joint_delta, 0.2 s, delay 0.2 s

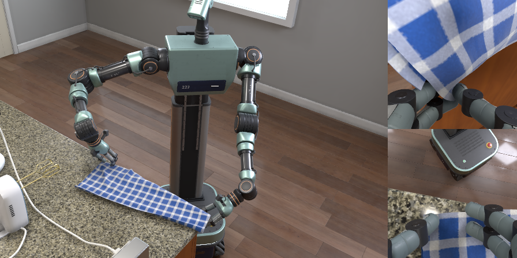R joints -10 74 102 92 -95 -49, 340 -446 936, -26 29 -92, 52 84 12, 27, tips 0 -23 146, 12 22 146, -12 22 147. L joints 42 -10 26 62 -59 -9, 640 -76 826, 23 -86 -46, -97 -26 0, 0, tips 0 8 146, 12 -5 149, -12 0 147. Torso joints 739. Camera 1742 -362 2061, -81 17 -56, 17 98 6

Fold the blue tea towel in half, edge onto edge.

R504487495488494495501t500500500i500500500m500500500 L502500497501501499501t500486493i500515494m500509496
